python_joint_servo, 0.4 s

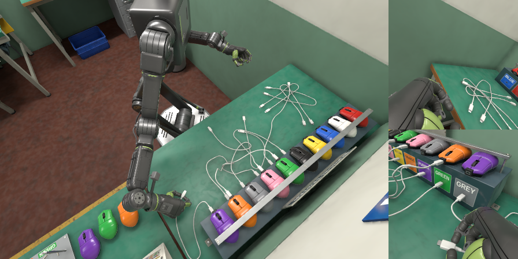R joints -10 36 81 63 61 -97 -42, 181 -655 33, 19 46 -87, 92 -39 -1, 2, tips 18 34 106, 19 58 108, 7 44 63, -10 41 57, -22 41 52. L joints -18 16 -24 128 -15 -40 95, 400 71 96, 50 -72 -47, -82 -57 0, 10, tips 17 -29 106, 17 -65 108, 6 -43 74, -10 -40 66, -21 -39 59. Torso joints 458. Base. Camera 292 -774 855, -12 47 -87, 99 16 -5
right.servo_j([-0.168, 0.637, 1.422, 1.106, 1.061, -1.687, -0.726])
right.gripper.move(0.002)
right.move_thumb(0.018, 0.034, 0.106)
right.move_index(0.019, 0.058, 0.108)
right.move_middle(0.007, 0.044, 0.063)
right.move_ring(-0.010, 0.041, 0.057)
right.move_little(-0.022, 0.041, 0.052)
left.servo_j([-0.318, 0.286, -0.414, 2.240, -0.255, -0.695, 1.658])
left.gripper.move(0.010)
left.move_thumb(0.017, -0.029, 0.106)
left.move_index(0.017, -0.065, 0.108)
left.move_middle(0.006, -0.043, 0.074)
left.move_ring(-0.010, -0.040, 0.066)
left.move_little(-0.021, -0.039, 0.059)
torso.move(0.458)
base.move(0.000, 0.000, 0.000)

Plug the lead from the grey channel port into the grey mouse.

right.servo_j([-0.068, 0.273, 1.455, 1.747, 0.817, -1.581, -0.176])
right.gripper.move(0.000)
right.move_thumb(0.019, 0.046, 0.100)
right.move_index(0.020, 0.046, 0.101)
right.move_middle(0.006, 0.045, 0.062)
right.move_ring(-0.011, 0.042, 0.056)
right.move_little(-0.022, 0.042, 0.051)
left.servo_j([-0.318, 0.285, -0.415, 2.240, -0.256, -0.695, 1.657])
left.move_middle(0.006, -0.044, 0.074)
